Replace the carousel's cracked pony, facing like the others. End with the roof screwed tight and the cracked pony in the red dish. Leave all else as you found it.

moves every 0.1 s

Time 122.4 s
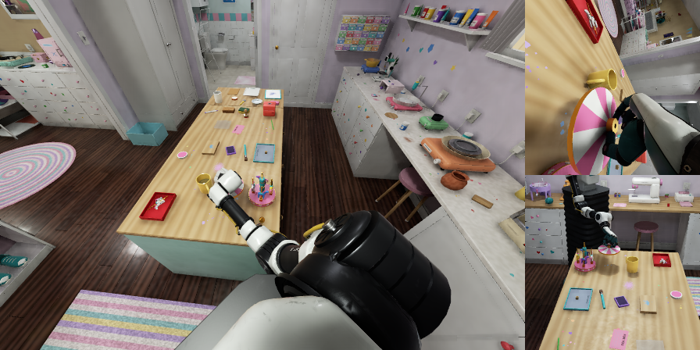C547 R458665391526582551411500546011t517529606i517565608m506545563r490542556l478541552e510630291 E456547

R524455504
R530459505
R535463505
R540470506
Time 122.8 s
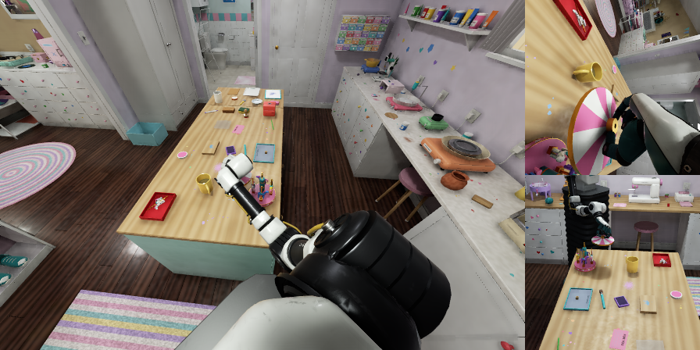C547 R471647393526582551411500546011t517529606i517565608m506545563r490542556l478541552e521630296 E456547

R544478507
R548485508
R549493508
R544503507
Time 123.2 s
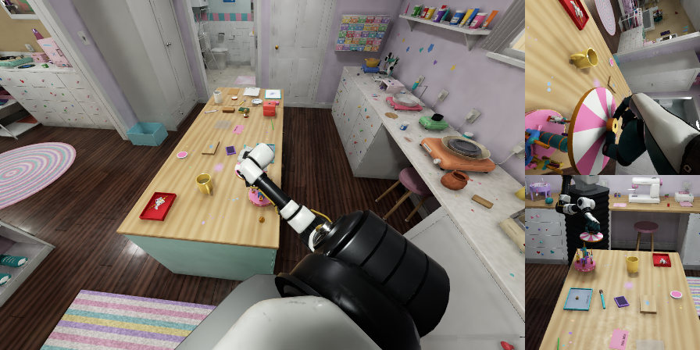C547 R490640397526582551411500546011t517529606i517565608m506545563r490542556l478541552e545625303 E456547

R536510505
R522515503
R509516501
R501511499
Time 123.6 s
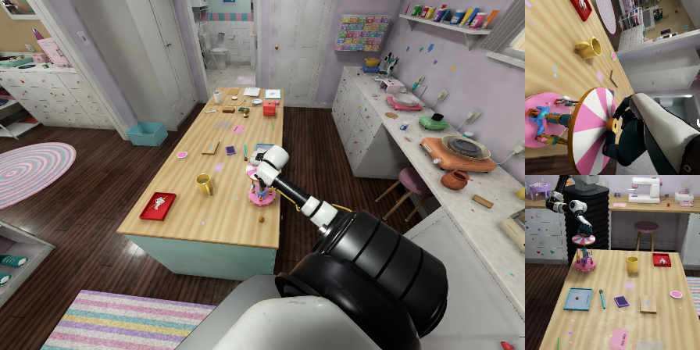C547 R500645398526582551411500546011t517529606i517565608m506545563r490542556l478541552e558620304 E456547

hold
hold
R499500500t501508497i502489494r500501499l500500499
hold
R499503499501500500500
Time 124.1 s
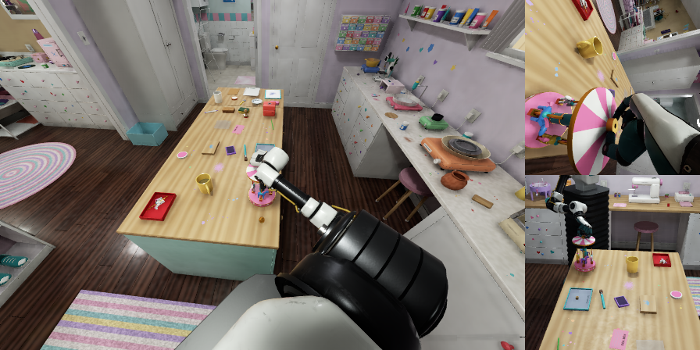C547 R500646398526582551411500546011t517529606i517565608m506545563r490542556l478542551e558620303 E456547

R499508499502500502500
R499512499502500502500
R499514499
R499515499
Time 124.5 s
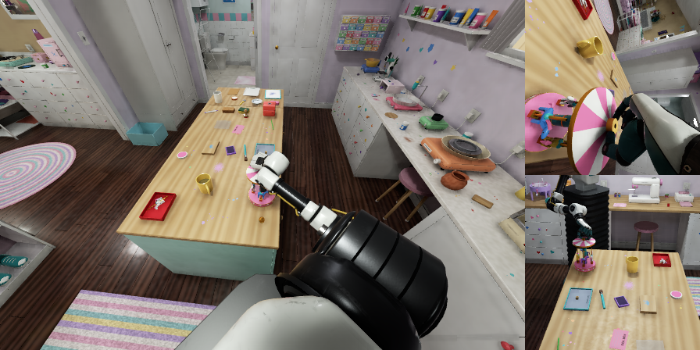C547 R500650398525581552411497546011t517529606i518565607m506545563r490543555l478541551e557622301 E456547

R499515499
R499514499
R499514499
R499513499
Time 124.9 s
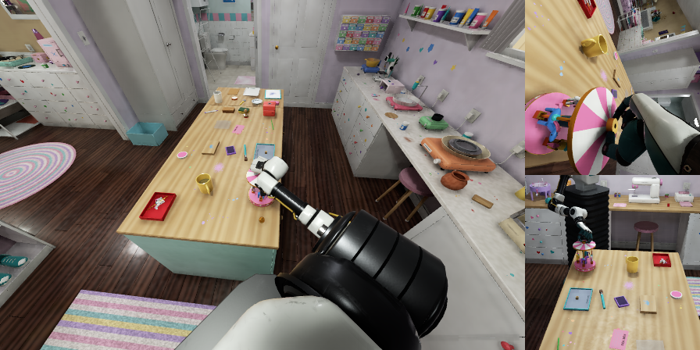C547 R500656398525581552411497546011t517529606i518565607m506545563r490543555l478541551e555624299 E456547

R499511499
R499507499
hold
hold
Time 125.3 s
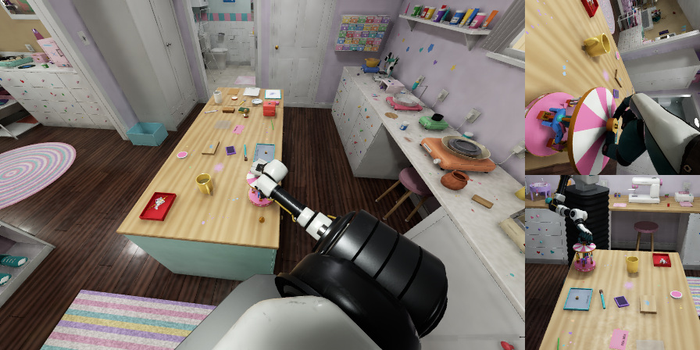C547 R499659398525581553411497546011t517529606i518565607m506545563r490543555l478541551e554625298 E456547

R500501500t500506498i502492496
Rt500502500i501497499
Rt500499500i500501500
Rt500496501i499503500
